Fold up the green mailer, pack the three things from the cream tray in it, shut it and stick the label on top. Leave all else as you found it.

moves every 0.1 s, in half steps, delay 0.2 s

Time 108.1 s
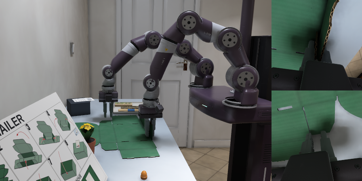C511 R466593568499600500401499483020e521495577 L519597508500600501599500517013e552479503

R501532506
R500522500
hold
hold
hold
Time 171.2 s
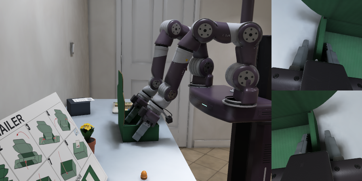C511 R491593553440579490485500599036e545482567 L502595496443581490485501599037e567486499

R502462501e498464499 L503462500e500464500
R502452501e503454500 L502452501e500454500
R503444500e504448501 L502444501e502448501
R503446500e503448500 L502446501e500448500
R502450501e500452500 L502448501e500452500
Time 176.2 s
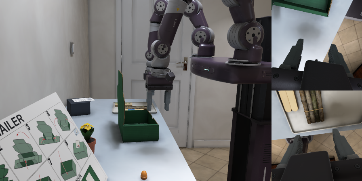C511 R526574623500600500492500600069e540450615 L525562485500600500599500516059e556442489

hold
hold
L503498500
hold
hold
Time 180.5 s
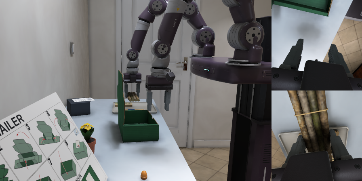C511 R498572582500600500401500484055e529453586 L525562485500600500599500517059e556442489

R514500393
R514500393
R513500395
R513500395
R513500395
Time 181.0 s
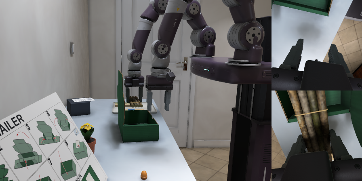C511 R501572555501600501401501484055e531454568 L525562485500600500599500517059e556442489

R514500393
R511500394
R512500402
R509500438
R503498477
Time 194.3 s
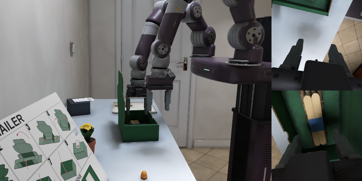C511 R504575532499600500401499486072e535459552 L525562485500600500599500517059e556442489

R488494616
R490494618
R491494616
R492494615
R491494616
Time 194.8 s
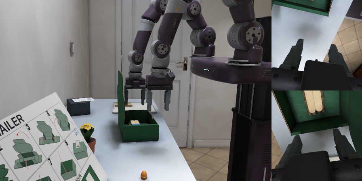C511 R500573563499600499401499486072e531454570 L525562485500600500599500517059e556442489

R491494616
R491494616503504500500
R492496615503520500500
R495498614503540500500
R499500612502568501500
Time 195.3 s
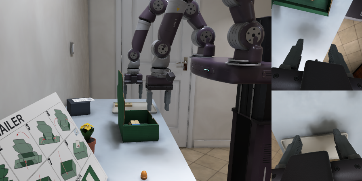C511 R498572590499600500400499491072e529453590 L525562485500600500599500517059e556442489

R504504613502592501500
R505504612500604500500
R503504611501608498500
R505504609503606500500
R506504610503606500500
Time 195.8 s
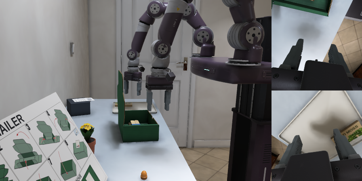C511 R498573618500600499423500564072e530455609 L525562485500600500599500517059e556442489

R505504609502606501500
R504504603500600500500
R504502568502566501500
hold
R503496503503504500500
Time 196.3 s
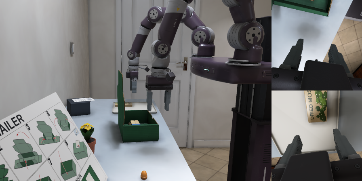C511 R499575644500600499497501600072e532460624 L525562486500600500599500517059e556442489

R501496498
hold
R496502499500500500497
R469518493
R442536486
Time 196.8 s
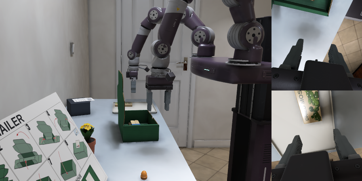C511 R498575644500600500498500600069e532461624 L525562485500600500599500517059e556442489

R431548483
R437550485
R463550491
R488548496
R501542498
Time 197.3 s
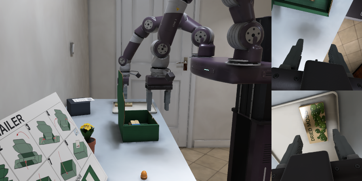C511 R484586641501600500497500600069e524476621 L525562485500600500599500517059e556442489

R503534500
R501530498
R501528498
R503518497
hold
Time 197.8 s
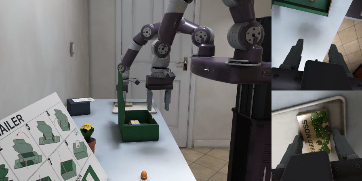C511 R484596641500600500497500600069e522485622 L525562485500600500599500517059e556442489

hold
R503498500
hold
R503498500500500500483
hold
R504498498
hold
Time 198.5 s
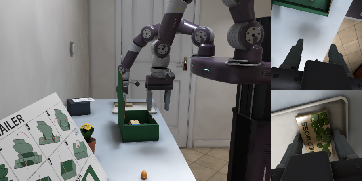C511 R484597641500600500498500600057e523486622 L525562485500600500599500517059e556442489

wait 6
R505498497
hold
hold
hold
R501468498
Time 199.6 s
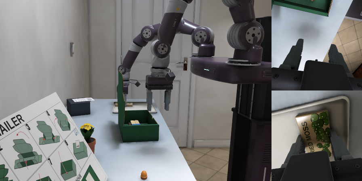C511 R484597641500600500498500600057e523485622 L525562485500600500599500517059e556442489

R502438494500496500500
R507424475500476500500
R516428451501452498500
R520428431501430498500
R522432418500416497500
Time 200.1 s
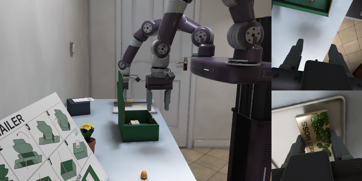C511 R485586637499600500487500599057e524472618 L525562485500600500599500517059e556442489

R527450409498408499500
R528470404498402499500
R529482400498400499500
R530488399500398497500
R530490399498398499500
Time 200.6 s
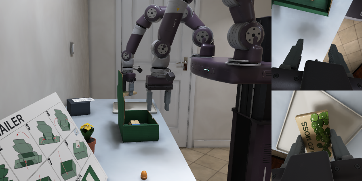C511 R492573613500600501415499553057e527457604 L525562485500600500599500517059e556442489

R529490397498402499500
R526494395498430499500
R520496393498460499500
R517500390
R513500388497494500500
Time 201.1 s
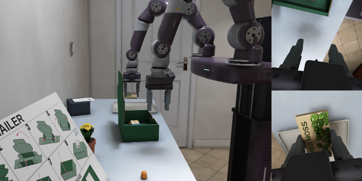C511 R498572590500600501401500490057e529453587 L525562485500600500599500517059e556442489

R513502388
R514500390
R513502388
R513502388
R513500388
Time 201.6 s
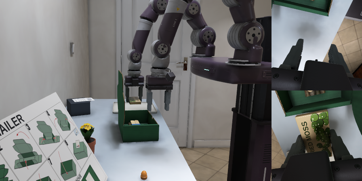C511 R501573561500600501401500485057e531454568 L525562485500600500599500517059e556442489

R513500388
R513502388
R513502398
R510500433
R506498474
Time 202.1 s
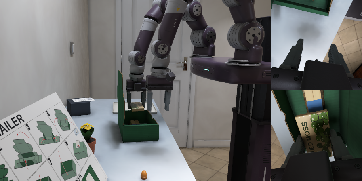C511 R504573533500600501401501485057e535459551 L525562485500600500599500517059e556442489

hold
hold
hold
hold
R500500500
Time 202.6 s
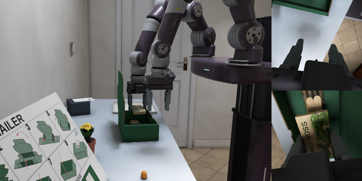C511 R505573527500600500401500485057e536459550 L525562485500600500599500517059e556442489

R500500503
R500498503
hold
hold
hold
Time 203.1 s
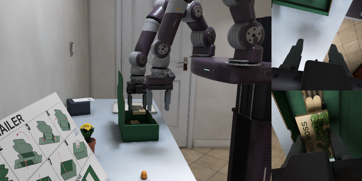C511 R504573527500600500401500485057e536459550 L525562485500600500599500517059e556442489

R497534503
R495566503502502501500
R495572503
R499558502
R502540501
R504526501
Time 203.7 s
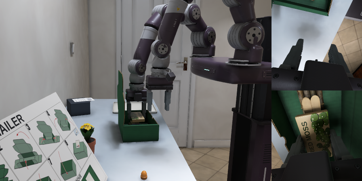C511 R503585527500600501401501486057e532471548 L525562485500600500599500517059e556442489

R502510501
hold
hold
hold
R502498501500500500515
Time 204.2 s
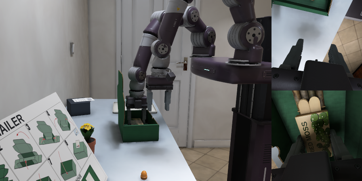C511 R503590527500600501401500486057e532474547 L525562485500600500599500517059e556442489

hold
hold
hold
R502486501497500500500
R503462500
R505434504
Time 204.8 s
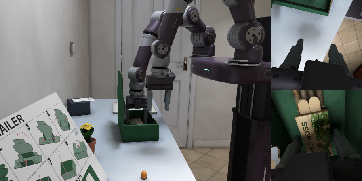C511 R503590527500600501401500486072e532473547 L525562485500600500599500517059e556442489

R508416512 L502498504
R511418534 L498498509
R513436567 L493498515
R514452594500498497500 L489498520
R515456602 L490498522
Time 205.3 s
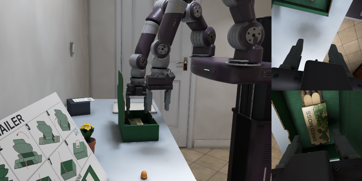C511 R505572534499600499401499486072e536456554 L524562486500600500599500517059e555442490

R515458602501496498500 L488498521
R517458601 L489498520
R514466578 L493498515
R509482540
R504496511 L500500503
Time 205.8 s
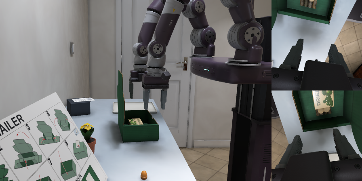C511 R508561558500600498401499483072e539443570 L521562491500600500599500517059e554443493

R502500501
hold
hold
hold
R503498503
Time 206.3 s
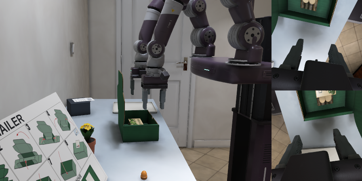C511 R509561560500600499401500484072e539443571 L521562491500600500599500517059e554443493

hold
hold
hold
R471480505490500502486 L484464526499500502500
R441462506481500505500 L467430553499500504500
R424454511477500507500 L459410570498502506500
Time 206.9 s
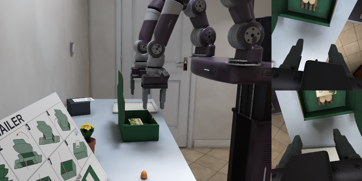C511 R509561560500600499401500483072e539442572 L521562492500600500599500517059e555442494

R424456511478500505500 L460412573499502504500
R424454508478500505500 L459412570501502506500
R424454505477500507500 L456414567501502506500
R424454505477500507500 L457414566501502506500
R424458505478500505500 L457418563
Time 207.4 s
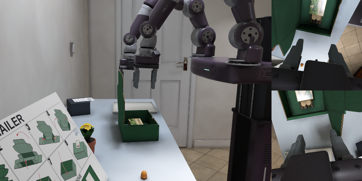C511 R489549562496598478402492484058e535442582 L510540509495600498599506516059e561432503

R425480501473500501500 L439440544500502503500
R428508496470498499500 L422472520
R444534493474498500500 L431506503502500501500
R464550494484498500500 L454528496
R488558496492500501500 L482540493
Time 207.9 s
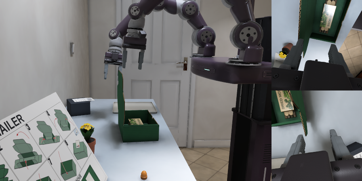C511 R468546562495589455402487485058e525453589 L492527520493600498599508515059e555435507

R503556497 L501542496
R508536499 L507528498
R506514499
hold
hold
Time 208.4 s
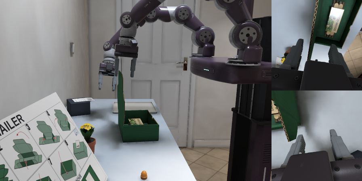C511 R466556562495587451402486486058e521462590 L490535519492600498599508515059e551440508

hold
hold
R504496495 L504498498
hold
hold
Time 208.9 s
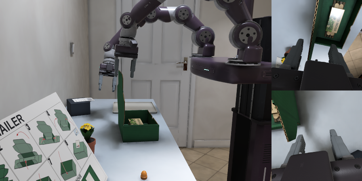C511 R466557561494587451402486486058e521462589 L490535519492600498599508515059e552440508

hold
L506498499500500500460
L511498499500502500460
R510498500 L514498501502502501460
R519498502 L513498500502500501477
R536500506 L510498500500500500500
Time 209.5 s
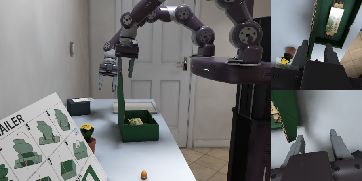C511 R466557561494587451402486486058e521461589 L491535519492600499599508514019e553439508

R551502507497498497500
R558504498483496496500
R555506485469496493500
R553506473475496493500
R551506462488498493500
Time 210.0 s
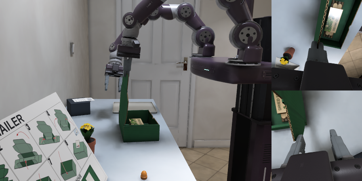C511 R476557562496583445402486486057e525460593 L492535519492600499599508514002e553438508

R547506451499498492500
R540504445500500490500
R517502447502500491500
R496498453501500493500
R490496471501500496500
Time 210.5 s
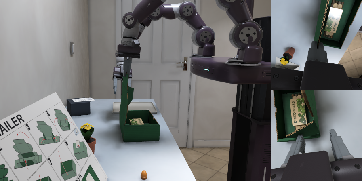C511 R486559550503579439401493485058e526459587 L492535519492600499599508514002e553438508

hold
hold
hold
R501498498500500500460
R501498498500500500460
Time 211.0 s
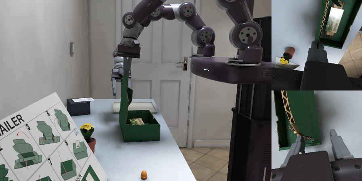C511 R485559546505579439401495485058e525460585 L492535519491600499599509514002e553438508

R501498498500502500460
hold
hold
R503498500499500502500
hold
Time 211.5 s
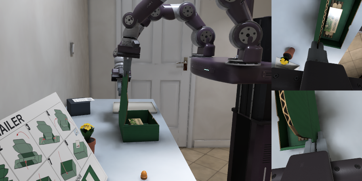C511 R485559546505579439401495485007e525460585 L492535519492600499599509514002e553438508

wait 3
R502498501
hold
hold
L503496490500500500540
L506496477500500500540
R502498501 L510492443499500502540
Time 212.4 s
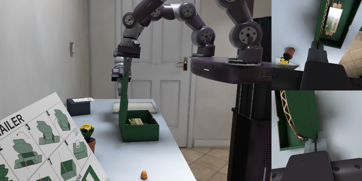C511 R485559546505579439401495485007e525460585 L492535519491600499599509514013e553438507

R503498500500500500500 L512492412502500501516
L507496395509500505500
L500504398518502507500
R501498498 L490514404527504511500
L478524413534504512500
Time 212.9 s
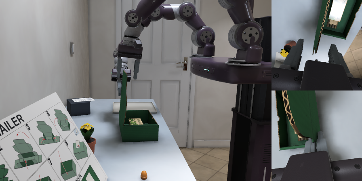C511 R485559547505579439401495485007e525460585 L493535496488599508598511514058e555436495

L461538427541504513500
L450552444542506511500
L453558462535506508500
L466562475525504504500
L485562490512502504500
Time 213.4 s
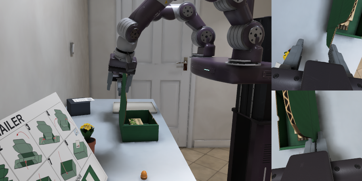C511 R485559547505579439401495485007e525460585 L483546482482590539598513514058e546451476

L498560499505500504500
L503538503
hold
hold
hold
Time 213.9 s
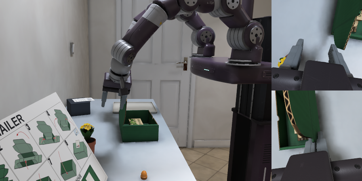C511 R485559547505579439401495485007e525460585 L481558480481587545598514514058e542462472

hold
hold
L502498504
hold
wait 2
R516500503500500500540
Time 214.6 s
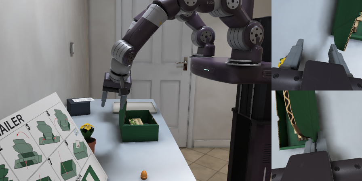C511 R485559547505579439401495485007e525460585 L481558481481587544598514514058e542461472

R531500507500500500540
R533498514500500500540
R521494525499502502522
R510482542
R499466553503500500500
